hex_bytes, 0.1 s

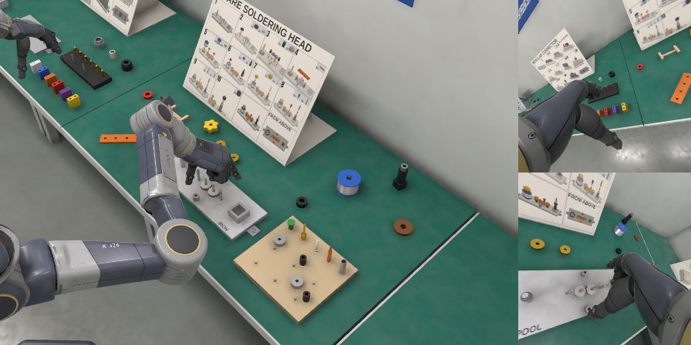R -110 1026 904, 0 100 0, 99 1 13, 69, tips 15 -10 123, 15 103 124, 6 43 75, -10 41 66, -22 39 59. L -547 903 1183, 0 100 0, -52 0 -86, 96, tips 15 12 123, 21 -106 124, 4 -106 125, -13 -107 122, -28 -104 102. Base. Camera 1097, 0 74 67, 100 0 0

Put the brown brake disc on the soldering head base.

7BE85E7E48008008007D78018107FB80A7DE807800800800800800800800800800800800800800800800000800800800800800800800800800800800800800800800800800800
